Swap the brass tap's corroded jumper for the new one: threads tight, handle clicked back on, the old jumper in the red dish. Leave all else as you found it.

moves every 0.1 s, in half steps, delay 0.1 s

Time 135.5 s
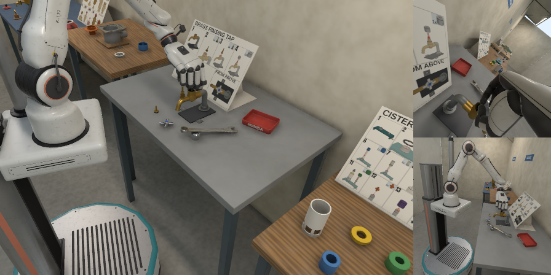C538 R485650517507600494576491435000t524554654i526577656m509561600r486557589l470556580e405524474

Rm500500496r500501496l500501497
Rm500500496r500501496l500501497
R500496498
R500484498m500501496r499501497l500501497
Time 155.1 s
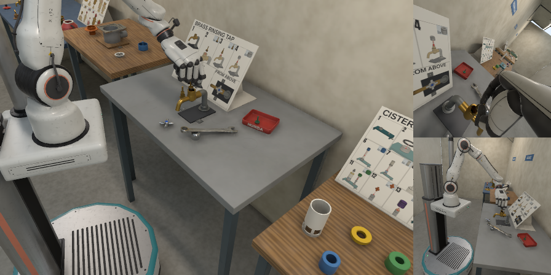C538 R483643515509600497581491443000t525555654i526577656m510565589r485561579l469559572e400520466

R483498476
R490500484
hold
R500498498
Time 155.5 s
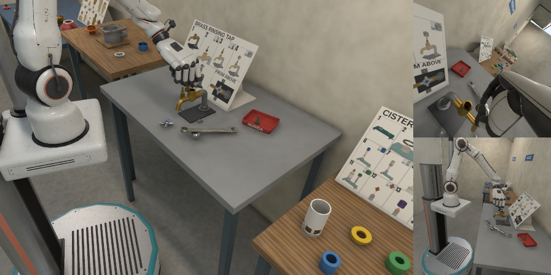C538 R481643511509600497581491443000t525555654i526577656m510565589r485561579l469559572e397519462

hold
R500498502
R512498514498500502500
R521500529
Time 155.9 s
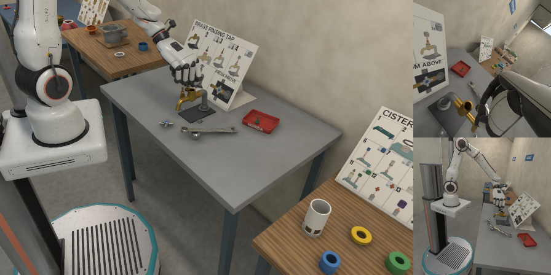C538 R481643512508600497581491443000t525555654i526577656m510565589r485561579l469559572e397519463

R521506527
R514510518
R506506506502500500500
hold
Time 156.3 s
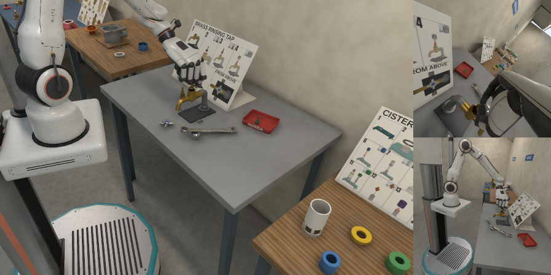C538 R485645517507600496581492443000t525555654i526577656m510565589r485561579l469559572e401521468

hold
R498500498
hold
hold
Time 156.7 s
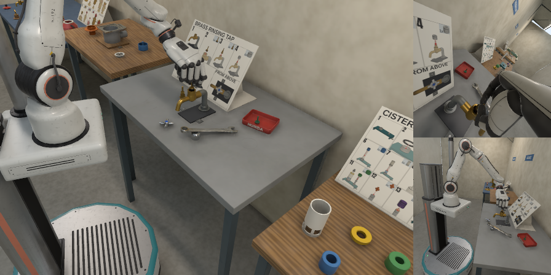C538 R485645517507600497582492443000t525555654i526577656m510565589r485561579l469559572e401521468

R500504498
R500508498
R498508498
R498508498
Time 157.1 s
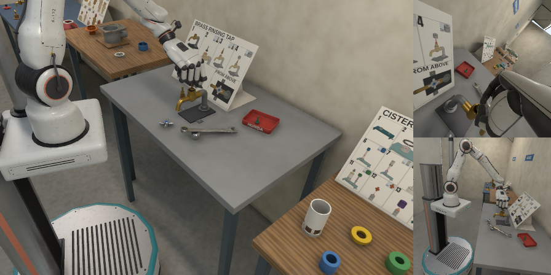C538 R485646517507600497582492443000t525555654i526577656m510565589r485561579l469559572e402522469

R500508498
R500498498
R498496496
hold
